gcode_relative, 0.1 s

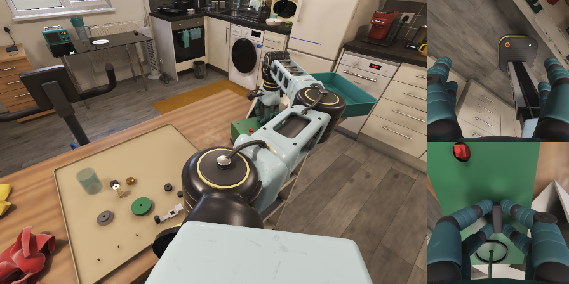R -61 -755 114, 0 0 -100, 42 -91 0, 7, tips 19 -13 130, 19 10 131, -19 12 130, -19 -12 130. L 328 226 282, 0 0 -100, 0 -100 0, 112, tips 19 66 131, 19 -66 131, -19 -66 131, -19 66 131. Base. Head -83 41. Camera 61 -86 565, 9 -75 -66, -99 -12 0

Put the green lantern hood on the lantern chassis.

T1 G91 G1 X-0.8 Y0.6 Z1.8 A0.0 B0.0 C0.0 S0.0
